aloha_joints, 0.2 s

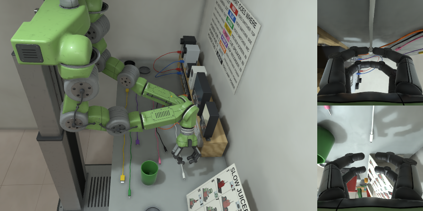R joints -8 -16 74 42 17 -125 43, 508 -249 112, 3 -44 -90, 100 8 0, 21, tips 18 -19 131, 18 18 131, -18 17 130, -18 -18 131. L joints -19 2 54 22 -8 -117 61, 517 241 48, 1 77 -64, -100 2 0, 6, tips 18 12 130, 18 -10 130, -18 -5 129, -18 5 129. Torso joints 807. Base. Camera 244 -890 1070, 12 73 -68, 99 -8 9
[-0.332, 0.038, 0.937, 0.382, -0.137, -2.047, 1.057, 0.05, 0.018, 0.012, 0.130, 0.018, -0.010, 0.130, -0.018, -0.005, 0.129, -0.018, 0.005, 0.129, -0.143, -0.282, 1.286, 0.739, 0.299, -2.184, 0.746, 0.16, 0.018, -0.019, 0.131, 0.018, 0.018, 0.131, -0.018, 0.017, 0.130, -0.018, -0.018, 0.131, 0.807, 0.000, 0.000, 0.000]

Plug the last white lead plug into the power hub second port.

[-0.326, -0.072, 1.048, 0.442, -0.060, -2.062, 1.027, 0.00, 0.019, 0.001, 0.123, 0.018, 0.008, 0.118, -0.018, 0.010, 0.119, -0.018, -0.010, 0.118, -0.162, -0.209, 1.244, 0.659, 0.319, -2.176, 0.856, 0.16, 0.018, -0.019, 0.131, 0.018, 0.018, 0.131, -0.018, 0.017, 0.130, -0.018, -0.018, 0.131, 0.807, 0.000, 0.000, 0.000]
